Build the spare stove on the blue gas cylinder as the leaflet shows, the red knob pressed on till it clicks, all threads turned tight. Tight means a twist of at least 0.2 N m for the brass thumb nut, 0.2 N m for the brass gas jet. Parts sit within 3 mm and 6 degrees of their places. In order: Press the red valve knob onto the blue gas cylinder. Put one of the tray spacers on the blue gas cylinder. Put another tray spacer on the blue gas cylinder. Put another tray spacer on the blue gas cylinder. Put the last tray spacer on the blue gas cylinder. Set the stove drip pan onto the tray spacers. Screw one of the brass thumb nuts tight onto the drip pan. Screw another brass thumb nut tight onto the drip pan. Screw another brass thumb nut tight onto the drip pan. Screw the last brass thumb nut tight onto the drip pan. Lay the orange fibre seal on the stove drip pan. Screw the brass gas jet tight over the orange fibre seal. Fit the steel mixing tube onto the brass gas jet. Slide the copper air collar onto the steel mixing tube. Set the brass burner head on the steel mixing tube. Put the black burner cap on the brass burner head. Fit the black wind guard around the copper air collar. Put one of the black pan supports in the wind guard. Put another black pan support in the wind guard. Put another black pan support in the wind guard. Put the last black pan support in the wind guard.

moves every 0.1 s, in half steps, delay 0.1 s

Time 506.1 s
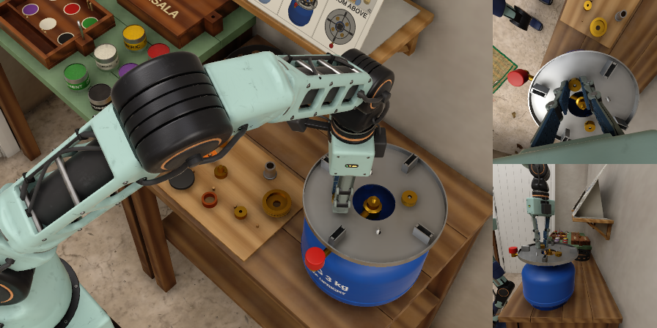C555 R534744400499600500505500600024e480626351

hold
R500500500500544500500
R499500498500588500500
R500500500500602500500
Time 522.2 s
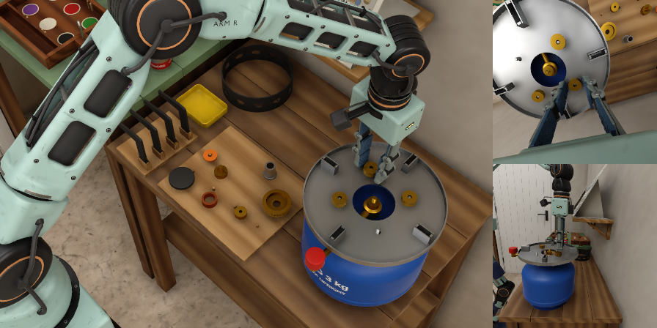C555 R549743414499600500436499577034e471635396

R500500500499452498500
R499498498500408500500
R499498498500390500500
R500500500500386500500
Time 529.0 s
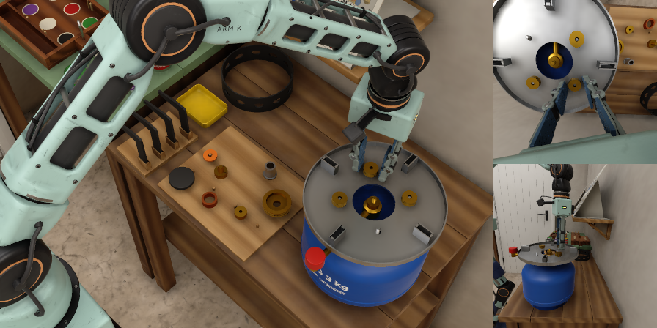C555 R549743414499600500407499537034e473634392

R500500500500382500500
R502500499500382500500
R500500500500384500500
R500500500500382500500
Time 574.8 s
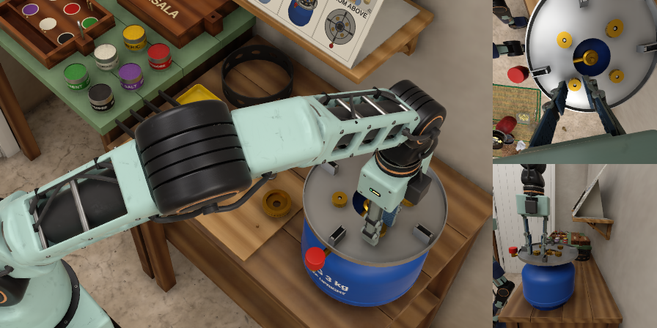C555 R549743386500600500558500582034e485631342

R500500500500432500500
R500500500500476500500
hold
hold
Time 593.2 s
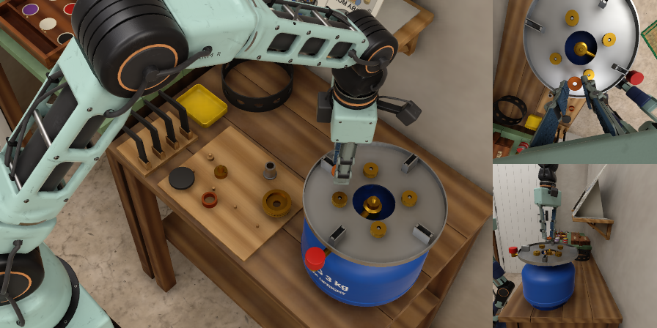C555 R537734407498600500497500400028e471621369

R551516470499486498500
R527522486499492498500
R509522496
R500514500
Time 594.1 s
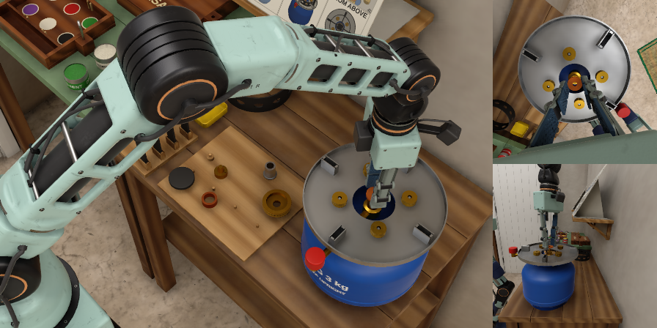C555 R549739400499600500508500400028e479627367

R500508500
R500510500
R500510500
R500508500
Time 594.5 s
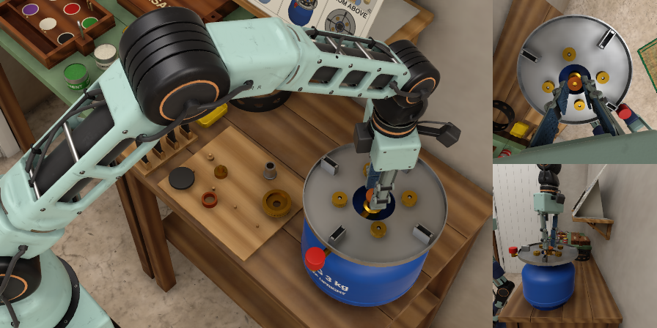C555 R549741400499600500508500400028e480627367

R500508500
R500510500
R500510500
R500508500
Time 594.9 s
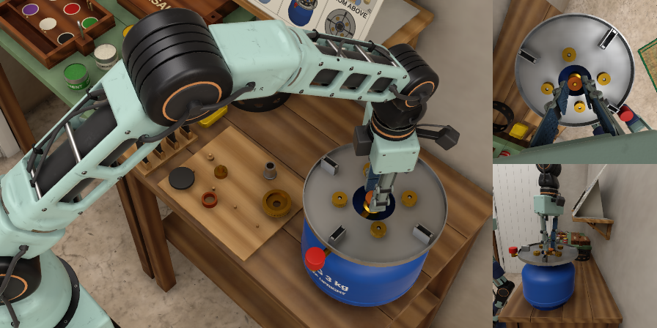C555 R549743400499600500508500400028e480628367

R500508500
hold
hold
R500502500500500500510
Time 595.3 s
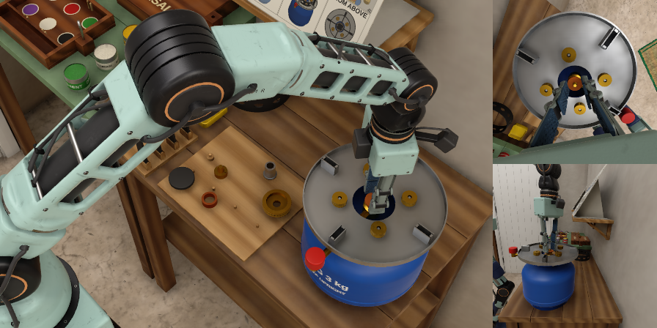C555 R549744400499600500508500400028e481629367

R500502500500500500508
hold
hold
R500496500
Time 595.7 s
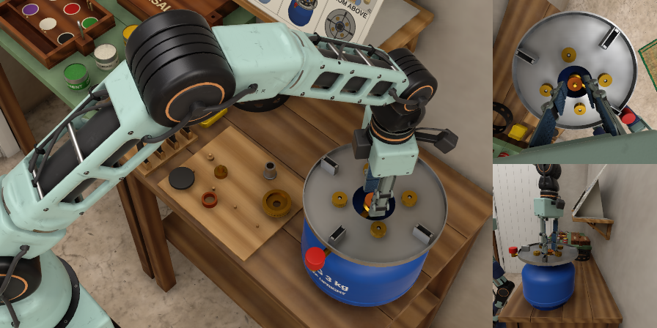C555 R549744400499600500508500400037e481629367

R500478500
R496460501500498500500
R476456511500490500500
R453464522500478500500
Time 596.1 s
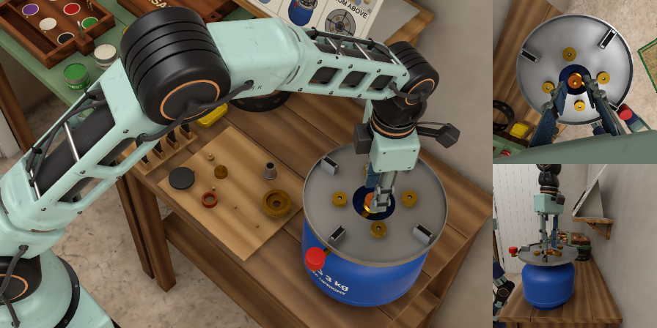C555 R548739400500600500510500400037e477625367

R429474538500466500500
R415486546500458500504
R409498548501456502500
R410506550499456503500
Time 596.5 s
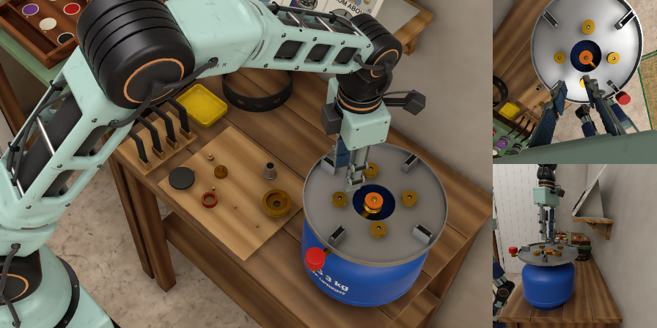C555 R532734409500600500535500406040e468618367

R411516553499454503500
R417526553500454500500
R422538553500454500500
R428546551501456502500
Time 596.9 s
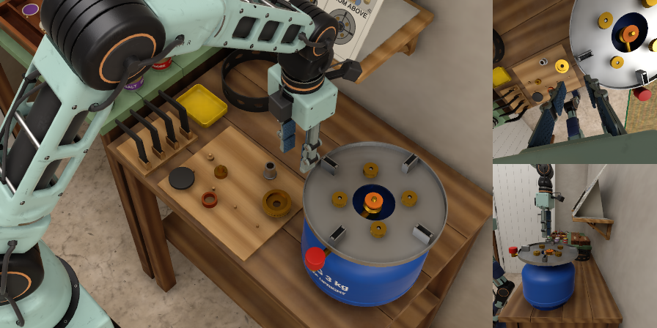C555 R515737419500600500562500422041e463616369

R431558554501456502500e516520526
R440564551500456500500
R446572549501454502500
R452576548501456502500
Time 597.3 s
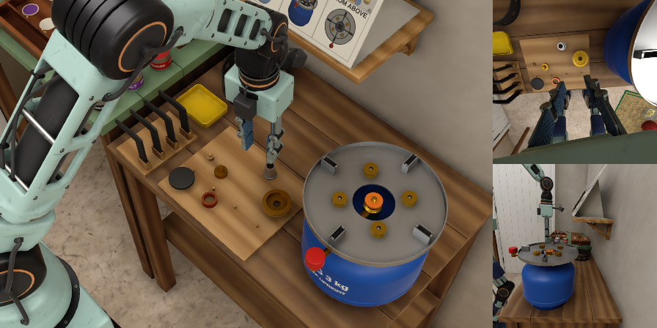C555 R500749430500600499585500447041e466619376

R454580548500456500500
R457580549502456499500
R455580549502454499500
R458578546502456499500
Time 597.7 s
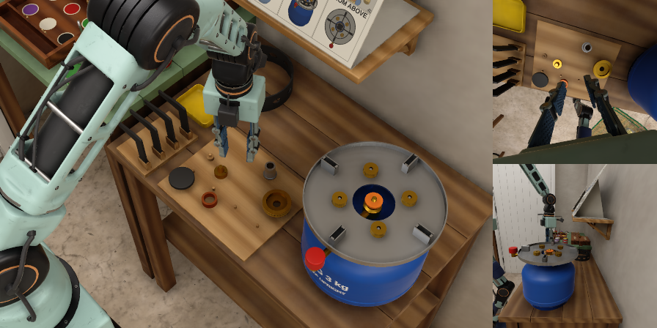C555 R490766441499600499598501478041e471629388

R465568537502464499500
R472558528502472499500
R484542515500486500500
R496526506500496500500
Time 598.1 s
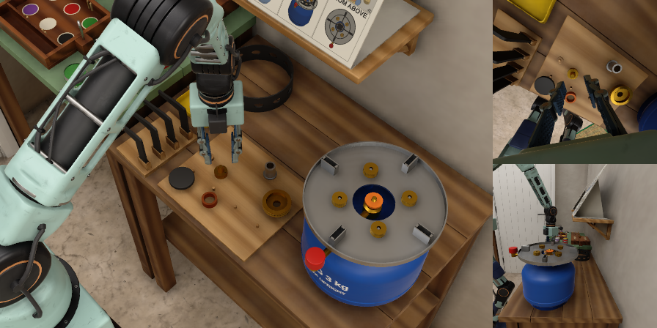C555 R482782449499600499600501507041e473640399

R500514500
hold
hold
R500500500
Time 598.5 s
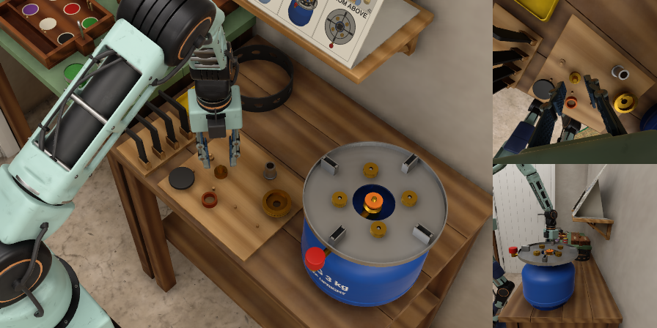C555 R481786450499600499600501509041e473643401

R500502500
R500512500
R500526500
R501536502
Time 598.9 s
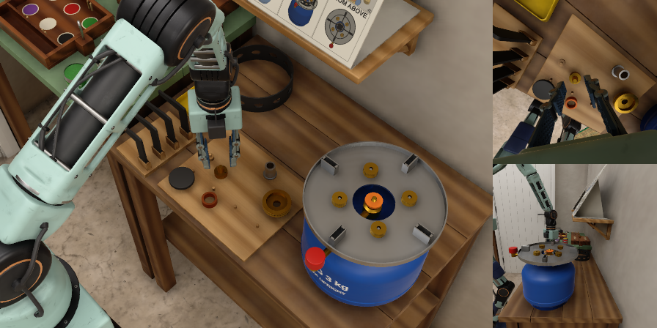C555 R481787450499600499600501509041e474643402

R501536502
R500528500
R500518500
R500508500
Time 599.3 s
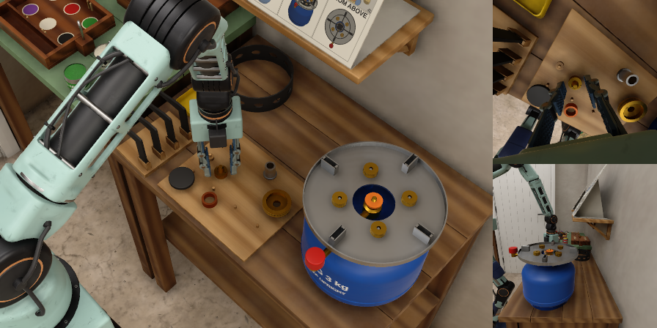C555 R481794450499600499600501508041e474648405

hold
hold
R500500500502500499460
hold
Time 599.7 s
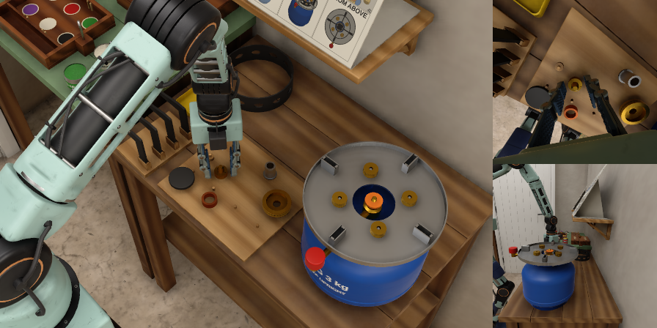C555 R481795450499600499600501508041e475649406

hold
hold
hold
hold
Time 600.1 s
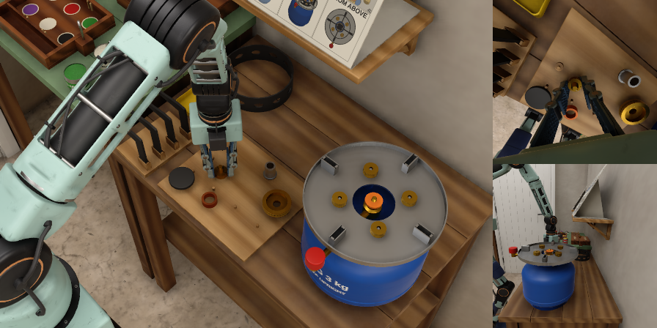C555 R481795450500600500600500508027e474649406

hold
hold
R500478500
R502454499
R510432492498492501500
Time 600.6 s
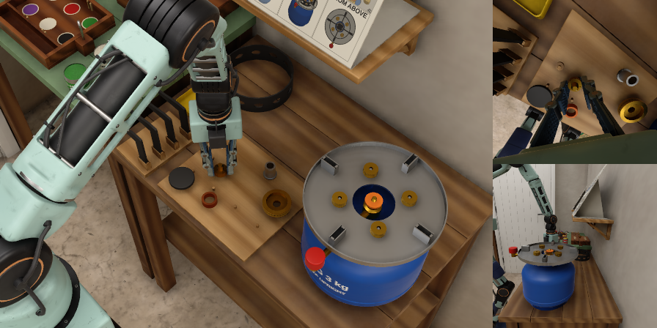C555 R481792450500600500600500509027e474648405

R520420486498482501500
R535414474500470500500
R547416465501458502500
R551418461499454503500e525466413
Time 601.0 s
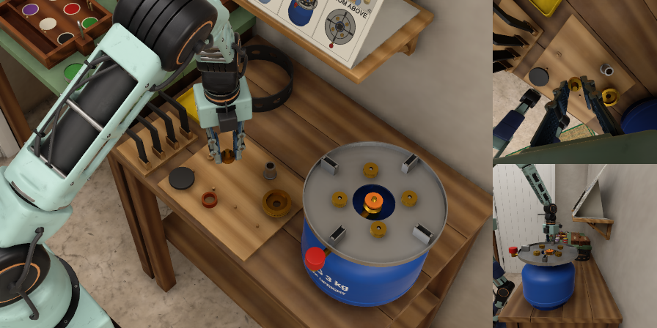C555 R487775446500600501597500525027e474637394

R556414461498452501500e519468416
R553416460498452501500
R551416461500452500500
R557420459500454500500
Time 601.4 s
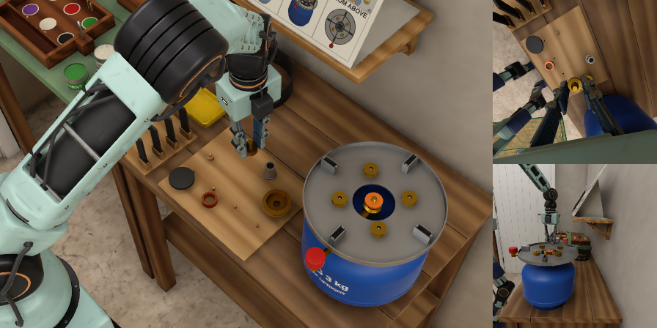C555 R498756437499600500581500558027e478629376

R562422455498454501500
R565432452498452501500
R572440449500452500500
R577452443500452500500
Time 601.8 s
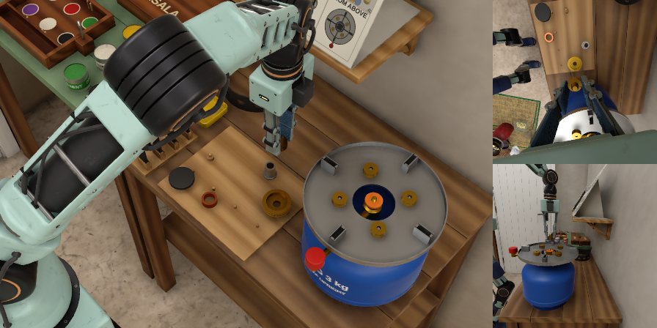C555 R512740427499600501555500583027e478625361

R582462441498452501500
R582476441500454500500e526526451
R585486437500452500500e531532452
R585498436499452498500e531534458
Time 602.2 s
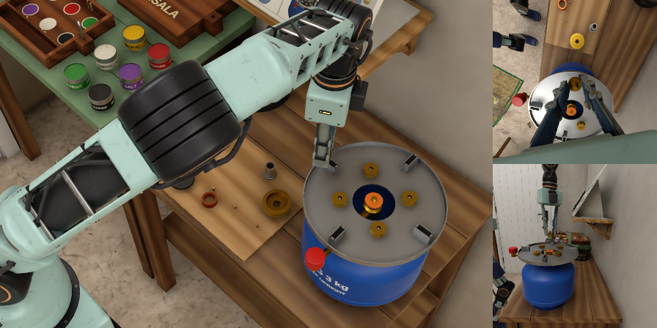C555 R530732414499600501522499597027e482627350

R582506441499456498500
R570516448499462498500
R553524460499472498500
R530528478499484498500
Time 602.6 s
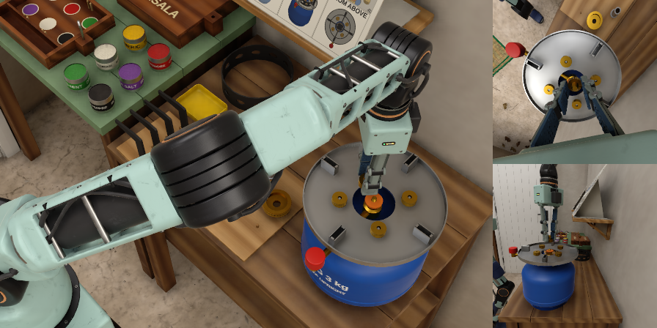C555 R546734402499600501492499600027e489636342

R510524494
R502514499
R498504501500500500500
R498500501
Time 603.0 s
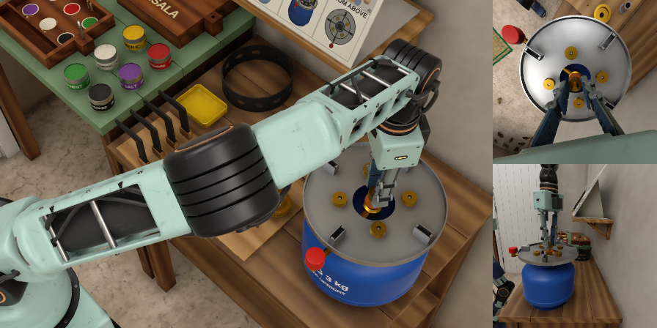C555 R549739400499600500487499599027e491639341

hold
R500500500
R500504500
R501508502
R501510502
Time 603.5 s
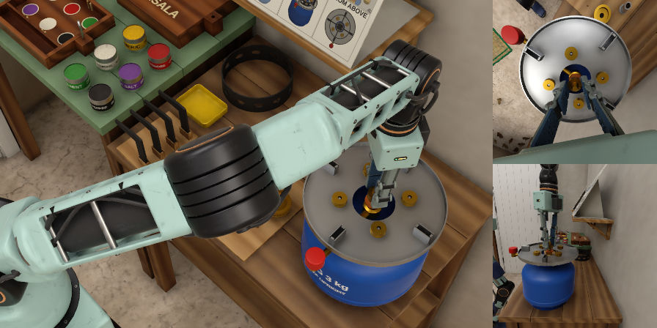C555 R549739400499600501487499599027e491639341

R500508500
R498506501
R500506500
R500504500
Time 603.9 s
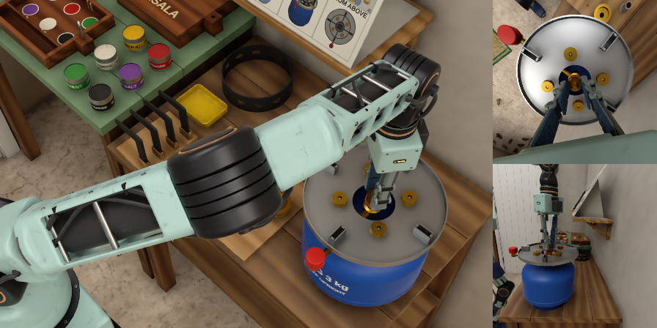C555 R549741400499600501487499599027e492640341

hold
hold
R500504500500550500500
R500504500500598500500
R500504500500616500500
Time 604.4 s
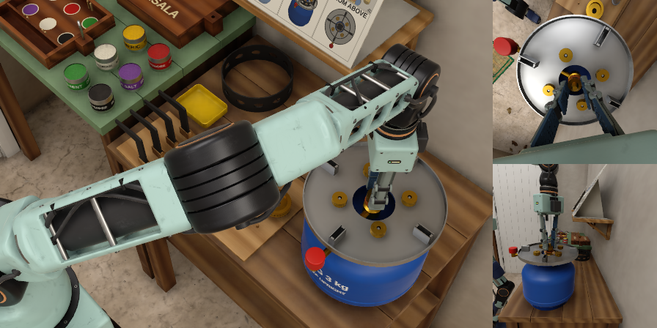C555 R549741400499600501513499599027e491639342

R500504500498618501500e488482526
R500504500498620501500
R500504500500618500500
R500504500500618500500
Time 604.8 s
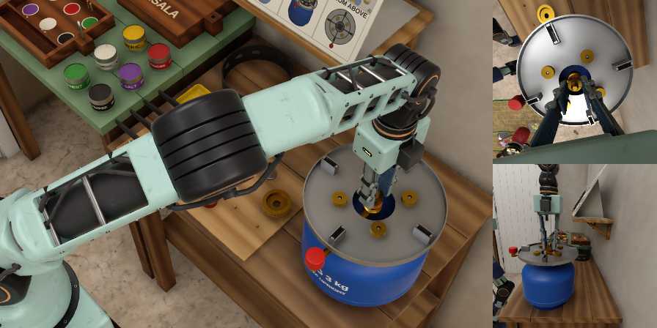C555 R549741400499600501585500552027e489635348

R500504500498618501500
R500504500498620501500
R500504500498616501500
R500504500500620500500e489492528
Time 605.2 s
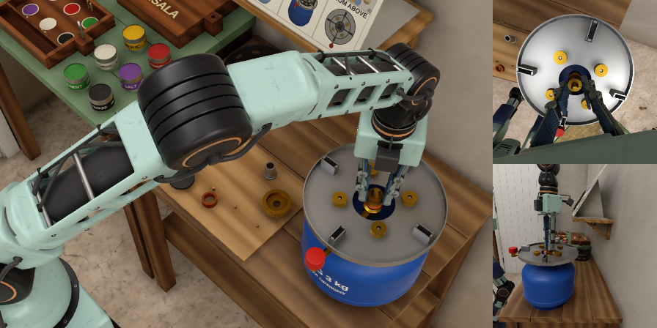C555 R549741400499600501595501468027e485631355

R500504500500620500500
R500504500500620500500
R500502500500618500500
R502502499500618500500
